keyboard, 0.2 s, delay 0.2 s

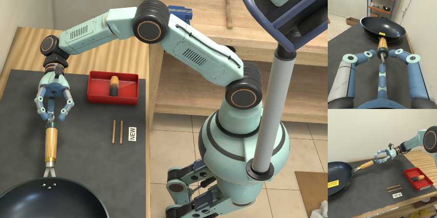R -211 966 857, 12 26 -96, -96 28 -4, 35, tips 0 -25 147, 22 13 147, -22 13 147. Base. Camera 1102, 9 72 69, 99 -13 0

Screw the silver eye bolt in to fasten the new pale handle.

> d1 f1 s1 k3 q6 j23
